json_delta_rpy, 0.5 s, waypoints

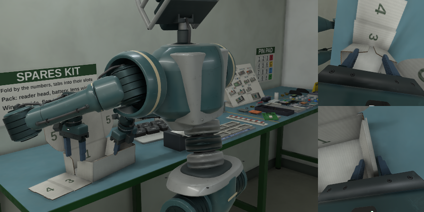R 419 -96 832, 35 -4 -94, 0 -100 4, 38. L 418 138 894, 1 0 -100, 100 2 1, 69. Base. Camera -562 891 1346, 60 -77 -22, -79 -61 -2

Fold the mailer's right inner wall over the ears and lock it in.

{"right": {"position": {"x": 0.3, "y": -5.8, "z": -1.8}, "rotation": {"roll": 1.0, "pitch": 0.2, "yaw": 0.0}, "grip": 0.07}, "left": {"position": {"x": -0.5, "y": 0.5, "z": -4.7}, "rotation": {"roll": 0.2, "pitch": 0.3, "yaw": -0.2}}, "base": {"forward": 0.0, "left": 0.1, "turn_left": 0.0}}
